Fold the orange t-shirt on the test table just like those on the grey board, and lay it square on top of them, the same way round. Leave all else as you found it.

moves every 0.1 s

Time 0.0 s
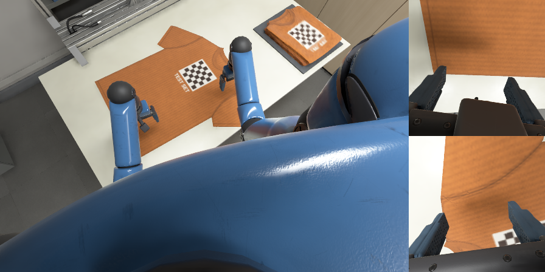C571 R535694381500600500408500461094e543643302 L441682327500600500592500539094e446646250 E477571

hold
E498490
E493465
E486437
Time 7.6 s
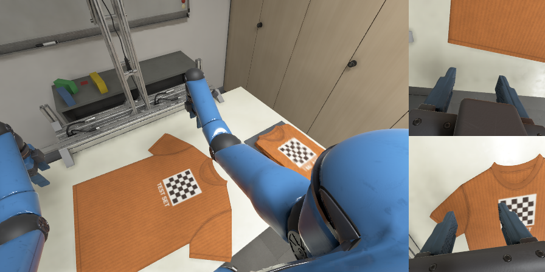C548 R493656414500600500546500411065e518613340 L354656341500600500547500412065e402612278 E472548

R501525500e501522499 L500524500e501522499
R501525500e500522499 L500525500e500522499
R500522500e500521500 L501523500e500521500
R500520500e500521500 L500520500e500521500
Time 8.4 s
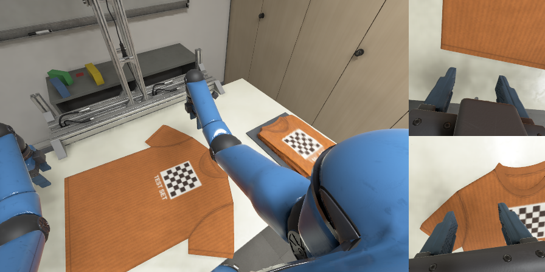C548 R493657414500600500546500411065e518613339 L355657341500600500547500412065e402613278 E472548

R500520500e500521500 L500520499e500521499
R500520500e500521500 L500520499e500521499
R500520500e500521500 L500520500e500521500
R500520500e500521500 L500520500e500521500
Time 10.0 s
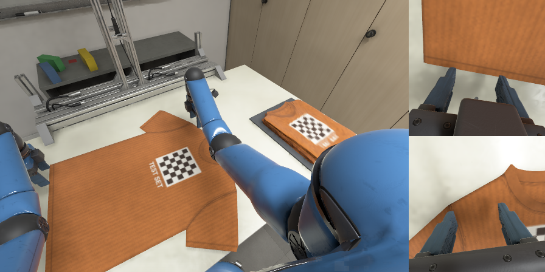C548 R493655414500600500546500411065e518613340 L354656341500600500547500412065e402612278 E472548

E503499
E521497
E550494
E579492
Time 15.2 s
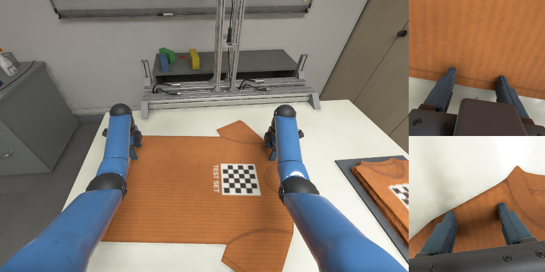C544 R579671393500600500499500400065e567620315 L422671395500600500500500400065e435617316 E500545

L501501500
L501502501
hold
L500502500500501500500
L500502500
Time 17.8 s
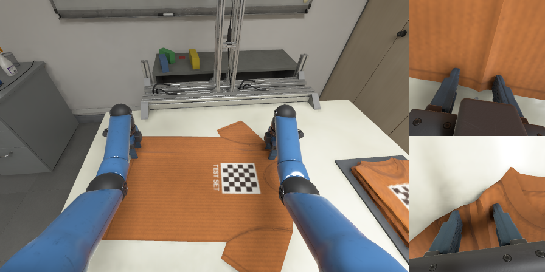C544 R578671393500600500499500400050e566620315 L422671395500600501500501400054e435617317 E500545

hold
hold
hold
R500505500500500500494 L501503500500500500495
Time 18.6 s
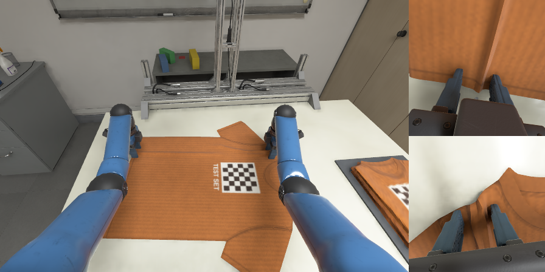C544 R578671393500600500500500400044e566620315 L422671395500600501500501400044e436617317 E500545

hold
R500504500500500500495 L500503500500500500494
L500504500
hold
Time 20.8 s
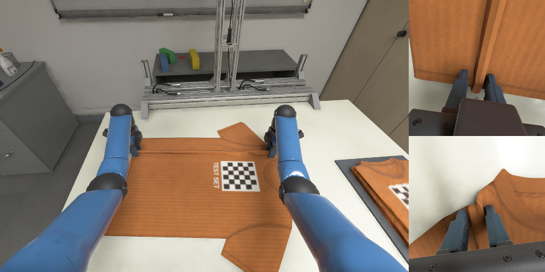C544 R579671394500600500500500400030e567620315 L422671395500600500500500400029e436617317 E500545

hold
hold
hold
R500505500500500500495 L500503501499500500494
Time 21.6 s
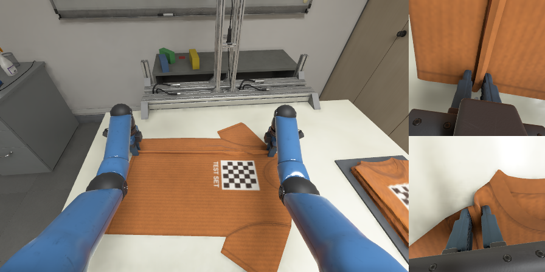C544 R578671394500600501500501400019e567620315 L422671395500600500500500400019e436617317 E500545

hold
hold
hold
R500505499500500500495 L500504500500500500495
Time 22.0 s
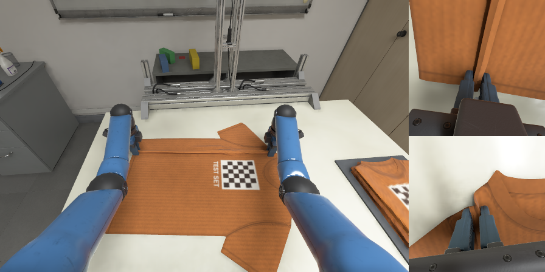C544 R578671394500600500500500400010e567620315 L422671395500600501500501400010e436617317 E500545

hold
hold
R500505500 L500503500
R500505500499500500497 L500504500499500499497
hold
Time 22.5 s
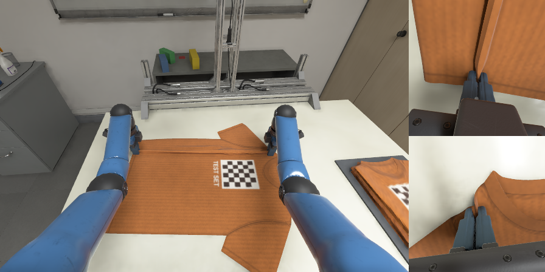C544 R578671394499600500499500400007e567620315 L422671395500600501500501400006e435617317 E500545

hold
hold
hold
R500504500
hold
hold
hold
R501505500
hold
hold
hold
hold
R500504500
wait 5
R500505500
hold
hold
hold
hold
L500503500
R501504500
L500504500
hold
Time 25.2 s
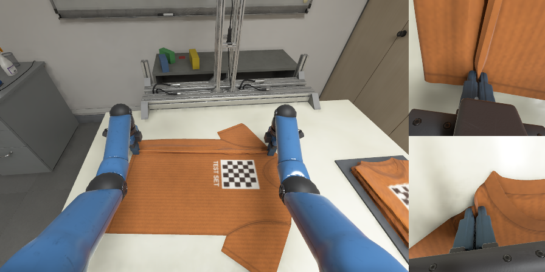C544 R579671394499600500500500400007e567620315 L422671395500600500500500400005e435617317 E500545

hold
R500505500
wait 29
R500503500 L500503500
R500499500e499497498 L500499500e500495500
R500493500e499491498 L500493500e500489500
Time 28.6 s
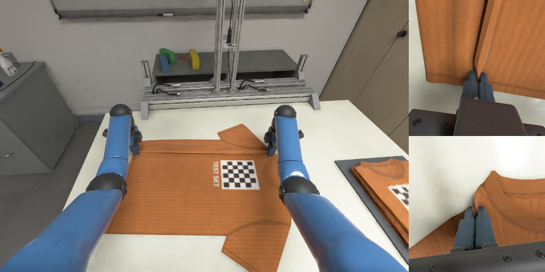C545 R578672393499600500499500400007e567620314 L422672395500600500500500400005e435618316 E500545

R501486500e500485499 L500486500e500484500
R501480499e500482499 L500480499e500482500
R500475499e500481500 L500474499e500480500
R500477499e499481500 L500477500e500480500
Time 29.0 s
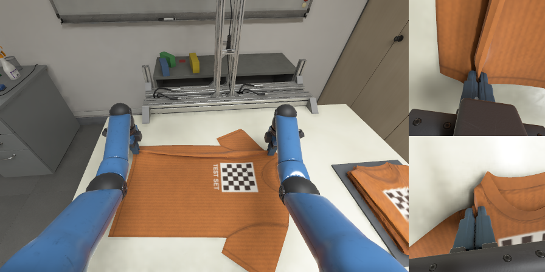C545 R578670393499600500499500400006e567621315 L422670395500600500500500400005e435618316 E500545

R500481500e499481500 L500481500e500481500
R500482500e500481500 L500482500e500481500
R500480500e500481500 L500480500e500480500
R500480500e500481499 L499481500e500480500
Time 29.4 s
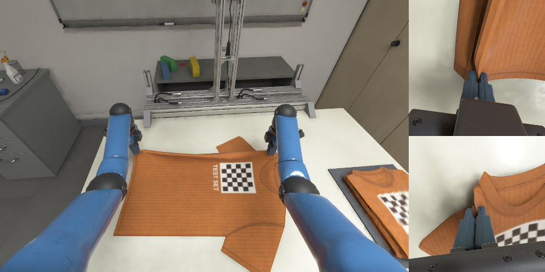C545 R578670393499600500499500400006e567621314 L422670395500600500500500400005e435618316 E500545

R500480500e500481500 L499480500e500481500
R500481500e500482500 L500481500e501482500
R500482500e500482499 L500482500e501482500
R501483500e500482499 L500483500e501482499
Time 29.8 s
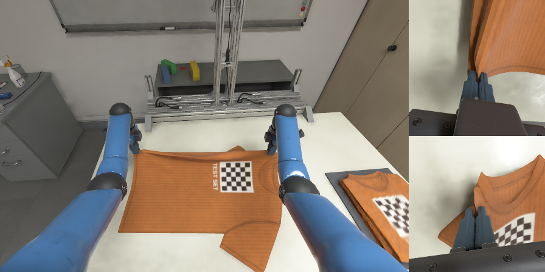C545 R578670393499600500499500400006e567621314 L422670395500600500500500400005e435618316 E500545

R501482499e500482499 L500482499e500482499
R500481499e500482499 L500481499e501481500
R500480500e499481500 L500480500e500481500
R500482500e499482500 L500482500e500482500
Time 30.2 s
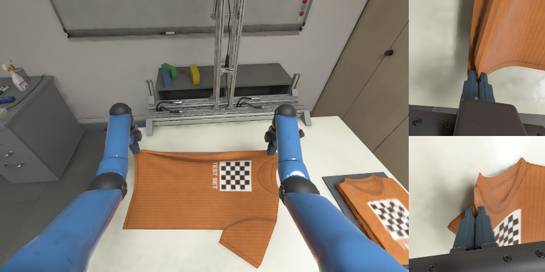C545 R579670393500600500499500400006e567621314 L422670395500600500500500400005e435618316 E500545

R500483500e499482499 L500483500e500482500
R500482500e499482499 L500482500e500482500
R500481500e500482499 L500481500e500482500
R500482499e500482499 L500481499e500482499
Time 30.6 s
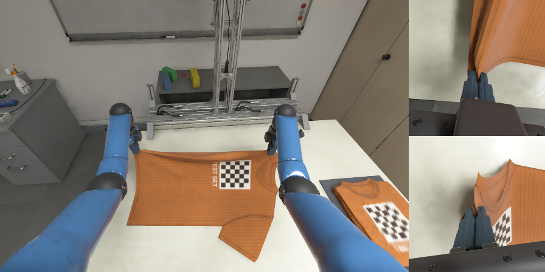C545 R578671393499600500499500400006e567621314 L423670395500600500500500400005e435618316 E500545

R500482499e500481499 L499482499e500481499
R500485500e500481499 L499485499e500481499
R500490500e500486499 L500490500e501485500
R500495499e500494499 L500495500e501493500
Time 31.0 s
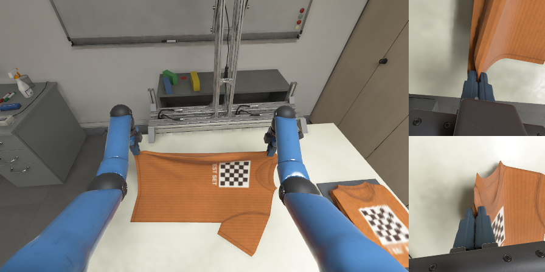C545 R578672393499600500499500400006e567620314 L422672395500600500500500400005e435618316 E500545

R501498500 L500498500
hold
hold
hold
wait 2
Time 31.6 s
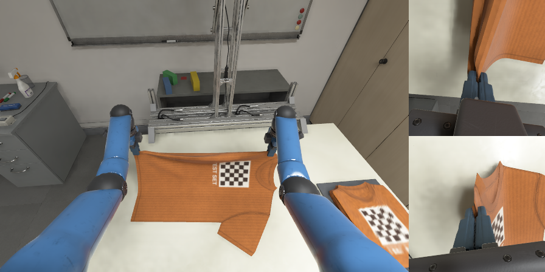C545 R579672393499600500499500400006e567620314 L422672395501600500500500400005e435617316 E500545

hold
hold
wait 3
R500494500501500499500 L500494500501500501500
R500488501502500499500 L499488501502500501500
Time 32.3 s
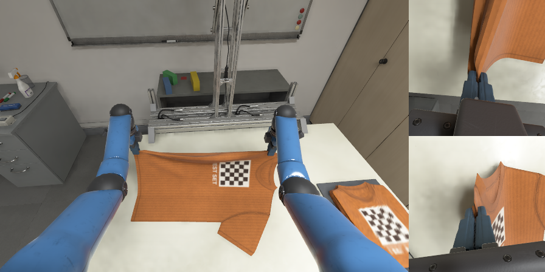C545 R579671393500600501500501400006e567620314 L422670395500600501500501400005e436618316 E500545

R500486501503499500500 L499486501503500500500
R501485501503500500500 L499485502503500500500
R501484502503500500500 L499484502503500500500
R501484503503500500500 L499483503503500500500
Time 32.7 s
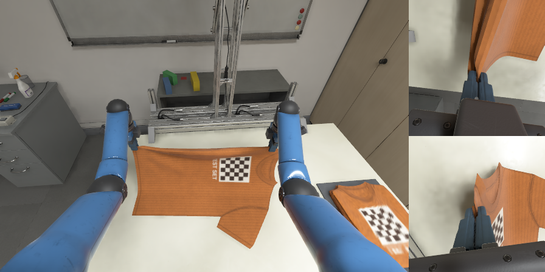C545 R579664394500600506500506400006e567621313 L422664396500600506500506400005e435619315 E500545

R501483503503500500500 L499484503503500500500
R501482503503500500500 L499482503503500500500
R501482503503500500500 L499482503503500500500
R501481504504500500500 L499481504503500500500
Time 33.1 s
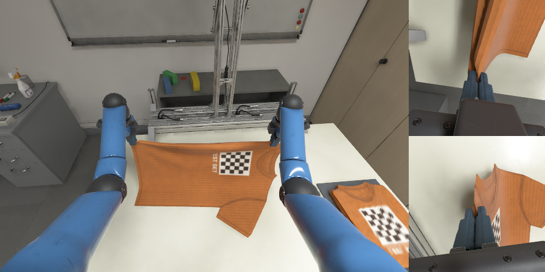C545 R579656396500599511500511401006e567621314 L422656398500599511500511401005e435618315 E500545

R501480504504500500500 L499481504504500501500
R501481504504500500500 L499480504504500501500
R500481504504500500500 L499481504504500500500
R500480505504500500500 L499480505504500500500
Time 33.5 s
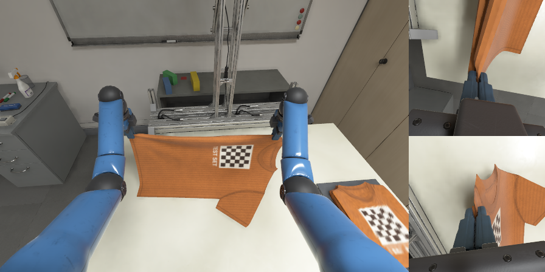C545 R579648398500599517500517401006e567620314 L421648400500599517500517401005e435617316 E500545

R501479506504500499500 L499480505504500500500
R501479506504500499500 L499479506504500500500
R501479506505500500500 L499479507505500500500
R501479507505500500500 L500479507505500500500
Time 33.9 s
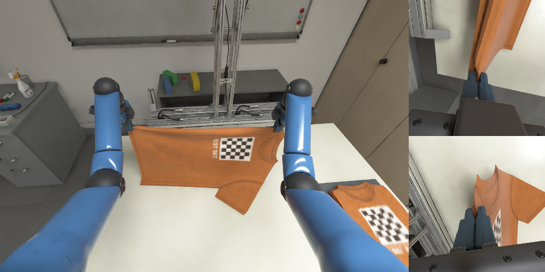C545 R580639401501597524500524403006e568617316 L421639403500597523499523403005e434615317 E500545

R501479507505500500500 L500479507506500500500
R500479508506500500500 L500479508506500500500
R500479509506500500500 L499480509506500500500
R500480509506500500500 L499479510506500500500
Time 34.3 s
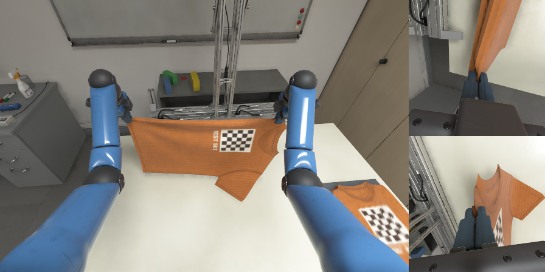C545 R580630405500595532500532405006e568615318 L421630407500595532499532405005e434613319 E500545

R500480510506500500500 L500479510506500500500
R501479511506500500500 L500480510506500501500
R500479511506500500500 L500480511506500501500
R500480510506500500500 L501480511506500500500
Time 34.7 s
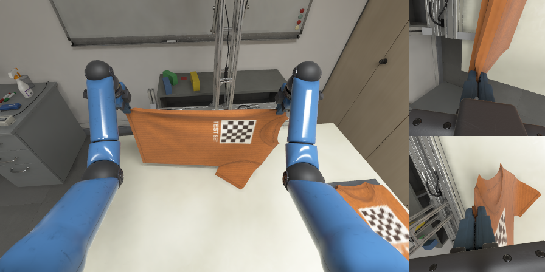C545 R580621410500592540500540408006e568611320 L421621412499591540499540409005e434610321 E500545

R500480510506500500500 L501480510506500500500
R500481510506500500500 L500480510506500500500
R500481510506500500500 L500481510506500500500
R500480510506500500500 L499481510506500500500
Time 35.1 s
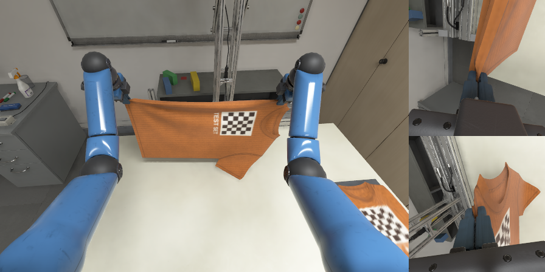C545 R580612415500588548500548412006e569608322 L422612417500587549499549413005e433606322 E500545

R500481510506500500500 L500481510505500500500
R500481510505500500500 L500482510505500500500
R500482510505500499500 L500482510505500500500
R500483509505500499500 L500482509505500500500
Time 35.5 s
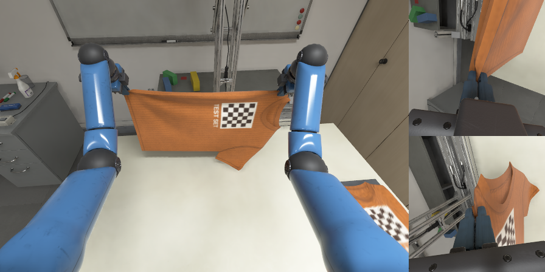C545 R579605419501584555500555416006e569604324 L422605421500584555499555416005e433602324 E500545

R500483509505500500500 L500483509505500500500
R500483509504500500500 L500483509505500500500
R500484508504500500500 L500484508504500500500
R500484508505500500500 L500484508504500500500
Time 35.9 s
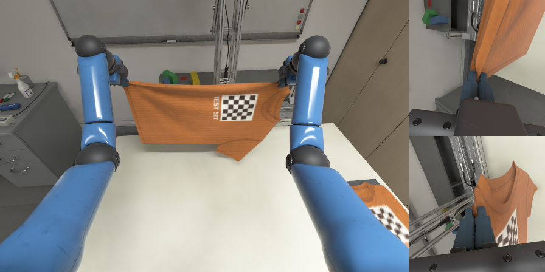C545 R579597423500580560500560420006e569600325 L422597425500580560499560420005e433598326 E500545

R500486508504500500500 L500485508504500500500
R500486508504500500500 L500486508504500501500
R500486507504500500500 L500487508504500501500
R500487507503500500500 L500488507503500500500
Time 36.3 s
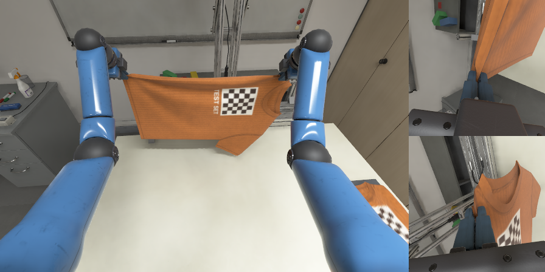C545 R579592427500576565500565424006e569597327 L422592429500577564499564423005e433594327 E500545

R500488507503500500500 L500488506503500500500
R500489506503500500500 L499489505503500500500
R501493503502500500500 L499494503502500500500
L500497501
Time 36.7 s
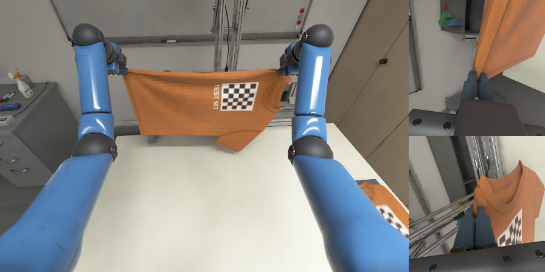C545 R579588429500574567500567426006e569594328 L422588431500574567499567426005e433592328 E500545

hold
L500499499
hold
hold
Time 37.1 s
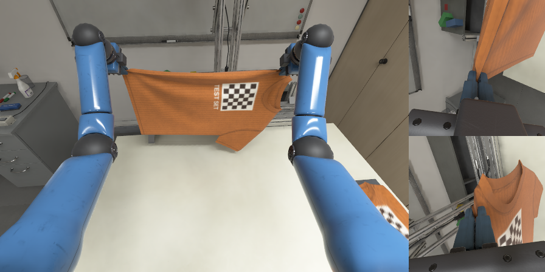C545 R579588429500574567500567426006e569594328 L422588431500574567499567426005e433592328 E500545

hold
R500499498 L499499499
hold
hold
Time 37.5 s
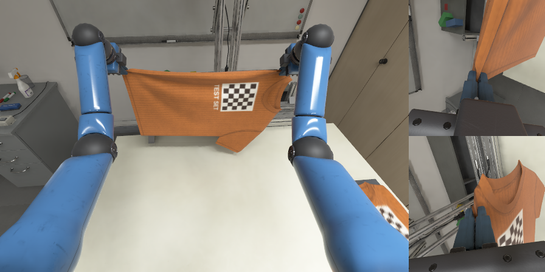C545 R579588429500574567500567426006e569594328 L422588431500574567499567426005e433592328 E500545

L500499499
hold
L500499499
hold
hold
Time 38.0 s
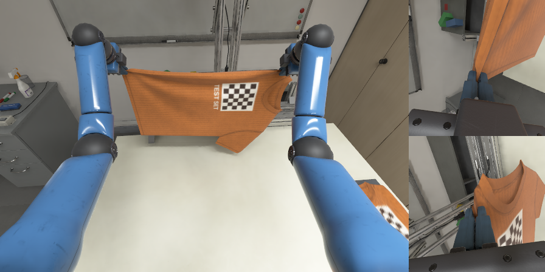C545 R579588429500574567500567426006e569594328 L422588431500574567499567426005e433592328 E500545

hold
hold
hold
hold
hold
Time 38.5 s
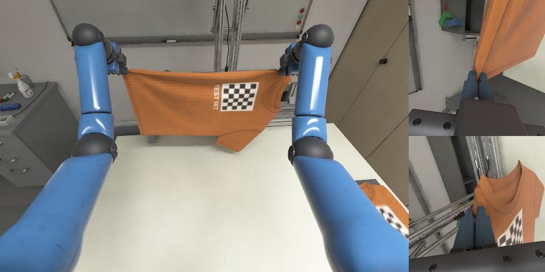C545 R579588429500574567500567426006e569594328 L422588431500574567499567426005e433592328 E500545

R501505496 L499505495
R502511491 L499511490
R502515489 L498514488501499500500
R502515488 L498514488501499499500
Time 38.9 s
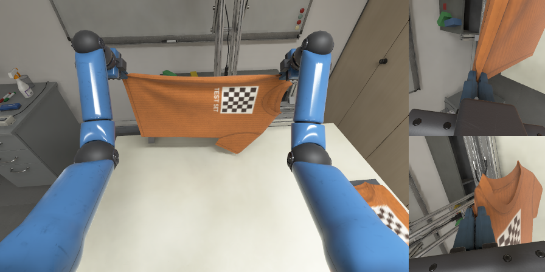C545 R580592426500574567500567426006e570599326 L421592428500574567499567426005e433598326 E500545

R502516486 L498515486
R502517485 L498516485
R502518485 L499517484
R501518484 L499518483
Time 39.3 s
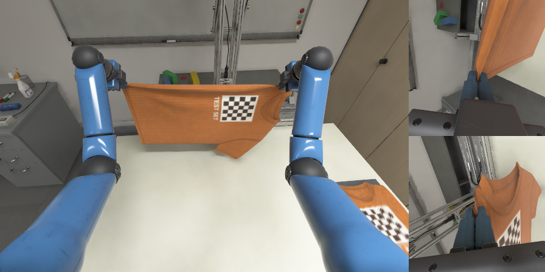C545 R580600420500574567500567426006e570609321 L421600422500574567500567426005e432608322 E500545

R501519482 L499519482
R501520481 L499519481
R501520480 L500520481
R500520479 L500521480
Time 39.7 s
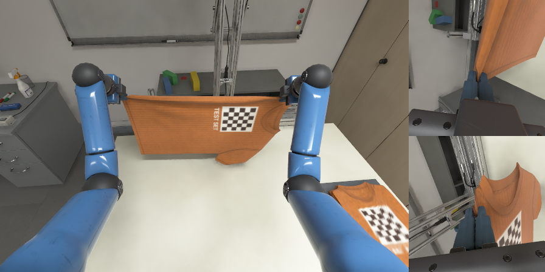C545 R581609412500574567500567426006e569619314 L421609414500574567500567426005e433618315 E500545

R500521478 L500521478
R500521478 L499522477
R500522477 L500523477
R500522476 L500522477
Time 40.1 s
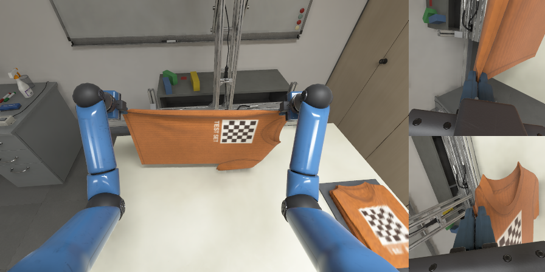C545 R580619402500574567500567426006e568630305 L421619404500574568500568426005e434629306 E500545

R500522476 L500522477
R500522477 L500523476
R500523477 L500523476
R500523476 L500523477
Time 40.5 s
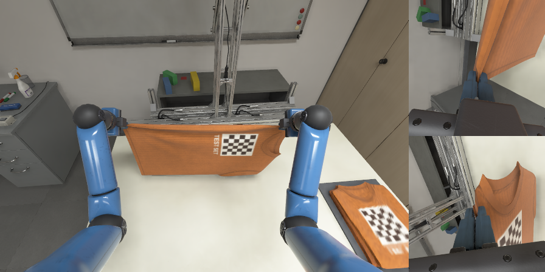C545 R580629392500574567500567426006e567639294 L421629393500574567500567426005e435638295 E500545

R500522476 L500523477
R501522477 L500522477
R501522478 L500521478
R500521478 L500522478
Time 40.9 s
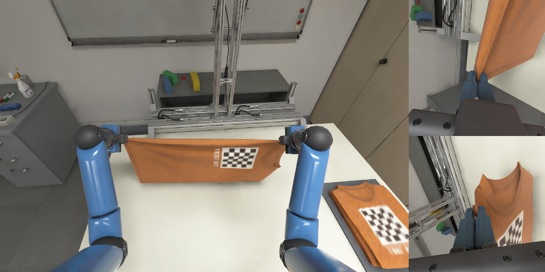C545 R580639381500574567500567426006e565646282 L421639383500574567500567426005e437646283 E500545

R500521478 L500521478
R500520479 L500520478
R500519479 L499520479
R501519480 L499519480
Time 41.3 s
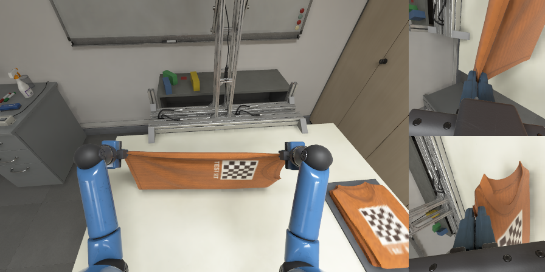C545 R580649372500574567500567426006e563651270 L421649374500574567500567426005e439651271 E500545

R501518480 L500518481
R500517481 L500517482
R500517482 L500517482
R500516484 L500516483
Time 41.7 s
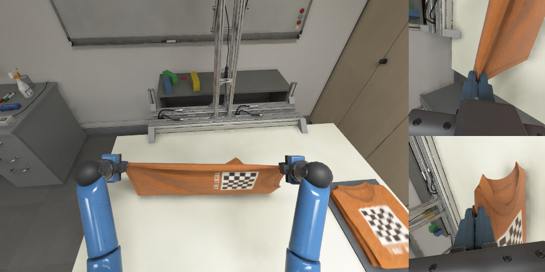C545 R580657364500574567500567426006e560654259 L421657365500574567500567426005e442654260 E500545

R500514484 L499514484
R501514485 L500514485
R501513486 L500513486
R500511488 L500511488
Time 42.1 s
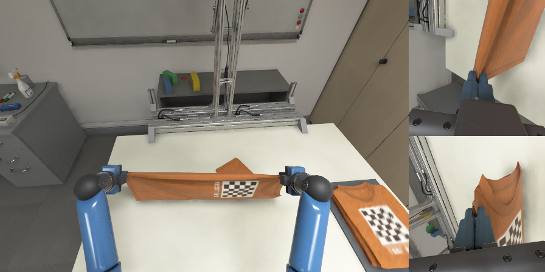C545 R580663357500574567500567426006e558656250 L421663359501574567500567426005e445655252 E500545

R500506493 L500506493
hold
L499500500
hold
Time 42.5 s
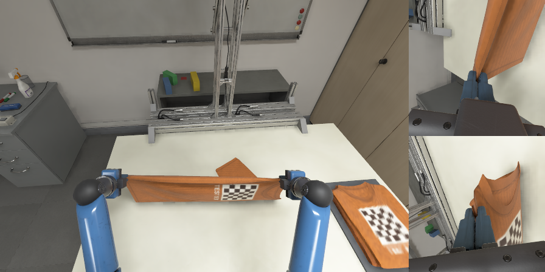C545 R580665355500574567500567426006e557656247 L421665357500574567500567426005e445656249 E500545

hold
hold
hold
hold
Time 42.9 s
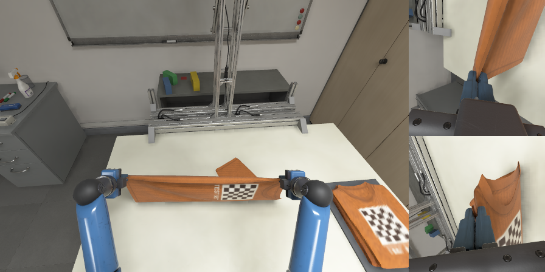C545 R580665355500574567500567426006e557656248 L421665357500574567500567426005e445656249 E500545

hold
hold
hold
hold
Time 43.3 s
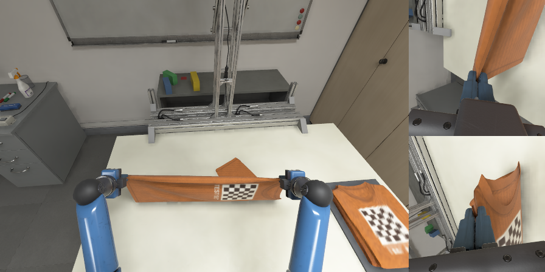C545 R580665355500574567500567426006e557656247 L421665357500574567500567426005e445656249 E500545

hold
hold
hold
hold
hold
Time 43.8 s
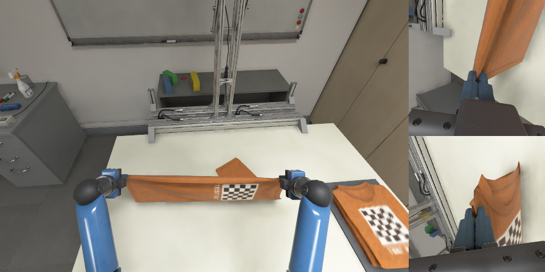C545 R580665355500574567500567426006e557656247 L421665357500574567500567426005e445656249 E500545

hold
hold
R500499501 L500500501 B499500500
R500499503 L500500503 B497500500
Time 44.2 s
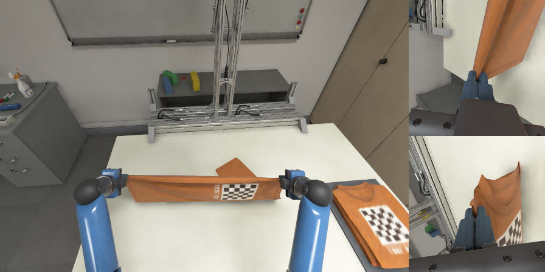C545 R580665356500574567500567426006e557656248 L421665357500574567500567426005e445656249 E500545

R500500504 L500499504 B496500500
R501500504 L499498504 B495500500
R501499505 L499499505 B494500500
R500499506 L500500506 B493500500
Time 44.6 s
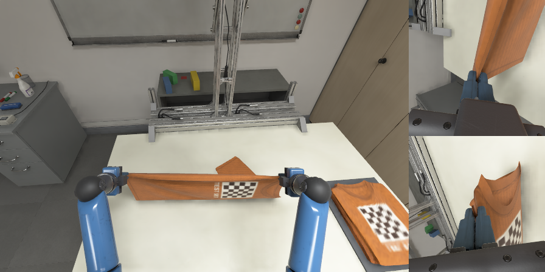C545 R580665358500574567500567426006e558656250 L421665360500574567500567426005e445655252 E500545

R500499507 L500500507 B493500500
R500499508 L500499508 B492500500
R500500509 L500499510 B490500500
R501500510 L500499510 B489500500
